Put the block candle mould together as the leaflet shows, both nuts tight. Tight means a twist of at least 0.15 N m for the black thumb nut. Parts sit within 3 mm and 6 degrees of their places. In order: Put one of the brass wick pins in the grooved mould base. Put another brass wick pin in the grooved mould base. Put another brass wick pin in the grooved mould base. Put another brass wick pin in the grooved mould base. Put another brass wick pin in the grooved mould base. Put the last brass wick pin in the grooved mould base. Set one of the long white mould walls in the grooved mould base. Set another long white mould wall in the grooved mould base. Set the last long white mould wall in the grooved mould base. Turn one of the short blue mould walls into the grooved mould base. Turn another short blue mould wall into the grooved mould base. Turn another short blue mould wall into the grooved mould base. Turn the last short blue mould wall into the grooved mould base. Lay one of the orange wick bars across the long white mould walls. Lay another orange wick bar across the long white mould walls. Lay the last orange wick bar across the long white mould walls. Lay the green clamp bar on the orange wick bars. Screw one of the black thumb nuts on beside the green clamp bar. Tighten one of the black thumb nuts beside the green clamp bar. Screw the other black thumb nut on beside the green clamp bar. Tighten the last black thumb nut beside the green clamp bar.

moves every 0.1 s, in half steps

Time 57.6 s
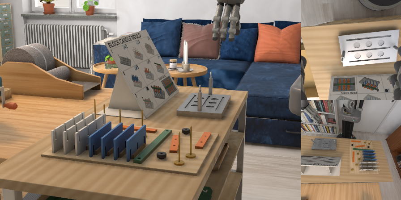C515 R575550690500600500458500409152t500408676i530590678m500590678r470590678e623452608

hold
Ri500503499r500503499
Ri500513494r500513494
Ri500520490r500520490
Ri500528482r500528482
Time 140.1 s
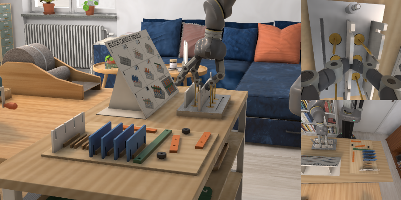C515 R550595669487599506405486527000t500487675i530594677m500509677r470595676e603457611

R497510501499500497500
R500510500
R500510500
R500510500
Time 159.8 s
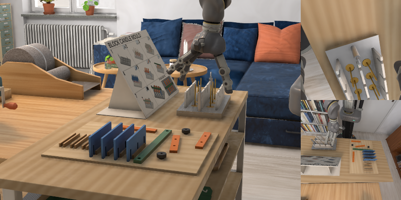C515 R545587641491599507420489560152t500407676i530625657m500590679r470625657e610451593

R435502417498536499500
R436504415498536499500
R436504415497536498500
R438502416496536500500
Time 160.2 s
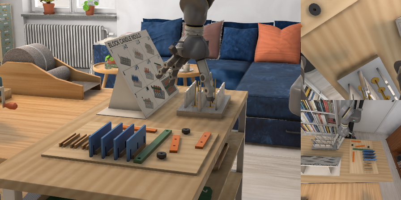C515 R533587625495600508437490577152t500407676i530625657m500590679r470625657e603452588

R435502417496536500500
R437502418496536500500
R435504417497536501500
R436502415497534501500
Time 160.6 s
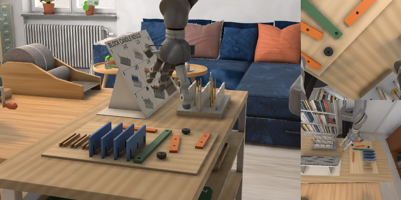C515 R517588603498600507465493593152t500407676i530625657m500590679r470625657e594456582

R438502416496534500500
R437502418496536500500
R437502418497536501500
R438502416497536501500e459528456
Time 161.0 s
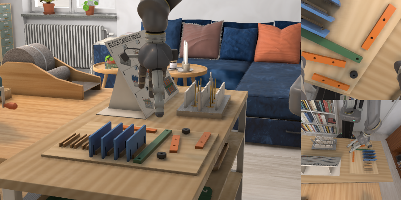C515 R503588585500600505492495600152t500407676i530625657m500590679r470625657e584461574

R437502418496534502500
R437504418496534502500
R438504419495534501500
R441512422496532502500
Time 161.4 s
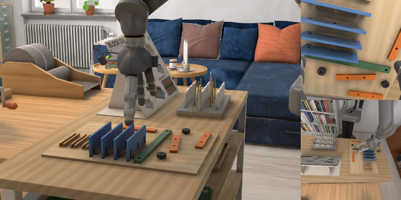C515 R490589568501600503516497599152t500407676i530625657m500590679r470625657e575469565

R448520433496528502500
R469532457497518501500
R488536484499508502500
R497522498
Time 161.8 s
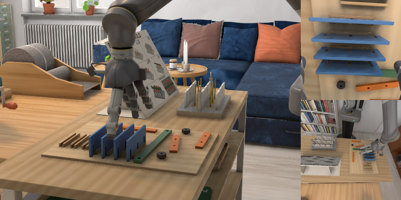C515 R483596558501600502531498595152t500407676i530625657m500590679r470625657e568477559

hold
hold
hold
hold
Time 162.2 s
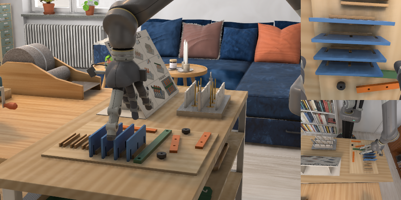C515 R483596558500600501531499595152t500407676i530625657m500590679r470625657e568477559

R501514503
R501526503
R501532503
R500526500
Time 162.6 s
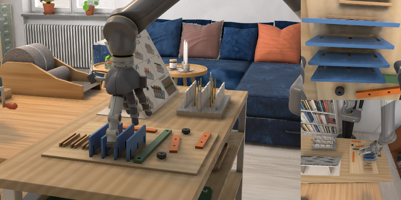C515 R483602559500600501531499595152t500407676i530625657m500590679r470625657e566478559

R500520500
R500512500
hold
hold
hold
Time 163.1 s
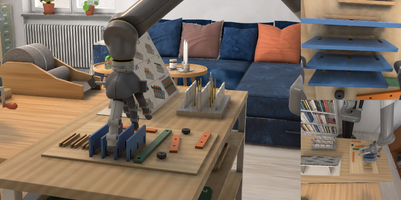C515 R483604558500600501531499595152t500407676i530625657m500590679r470625657e565480558

hold
Rt500504500m500496500
Rt500512500m500488500
Rt500506503i500498502m500492503r500498502
Rt500501499i500501500m500500499r500500501
Rt500503501i500499501m500493502r500499501
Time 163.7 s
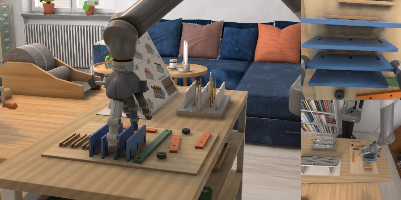C515 R483604558500600501531499595147t500413677i530624657m500583680r470624657e565480558

Rt500515503i500495504m500475503r500495504
Rt500525505i500492507m500460504r500492507
Rt500526505i500492507m500459503r500492507
R500498500t500527505i500494505m500458503r500494505
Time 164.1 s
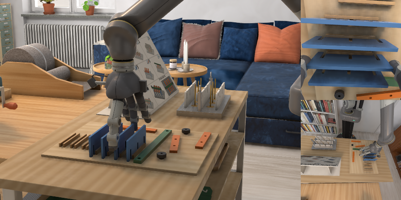C515 R483604558500600501531499595140t500416677i530616664m500580680r470616664e565480558

R500482500t500526504i500494504r500494504
R502460504i500495504r500495504
R510436515500506500500t500525504i500497502r500497502
R520422530498512499500
